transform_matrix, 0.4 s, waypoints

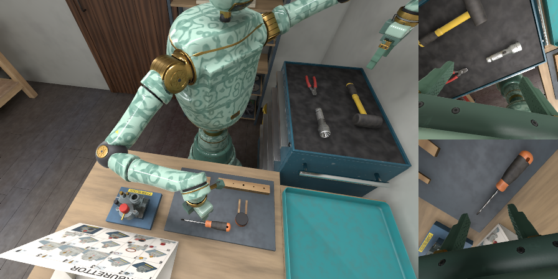R 354 -395 145, -1 0 -100, 100 0 -1, 64. L 458 361 477, 0 0 -100, 0 -100 0, 110. Base. Camera 554 -514 867, -45 39 -80, 66 75 0
right matrix: 0.001 1.000 -0.009 0.354 1.000 -0.001 0.004 -0.395 0.004 -0.009 -1.000 0.145; gripper: 0.064
left matrix: 1.000 0.001 0.003 0.458 0.001 -1.000 0.000 0.361 0.003 0.000 -1.000 0.477; gripper: 0.110
base: 0.000 0.000 0.000

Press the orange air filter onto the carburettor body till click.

right matrix: 0.082 0.997 0.003 0.462 0.997 -0.082 0.010 -0.281 0.010 0.002 -1.000 0.099
left matrix: 1.000 0.001 0.002 0.458 0.001 -1.000 -0.001 0.361 0.002 0.001 -1.000 0.476
base: 0.000 0.000 0.001
